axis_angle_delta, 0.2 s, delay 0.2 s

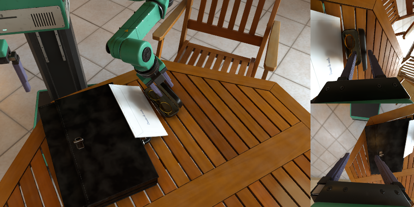R 464 -1 980, 0 0 -100, 0 100 0, 80. L 365 418 797, -18 38 -90, -40 81 43, 36. Camera 1025 280 1556, -62 10 -78, 16 99 0

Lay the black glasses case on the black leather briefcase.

right position: 0.0 0.0 0.0; rotation: 0.84 -0.54 0.02 0.1
left position: 1.0 -1.9 0.0; rotation: -0.91 -0.42 0.00 6.1
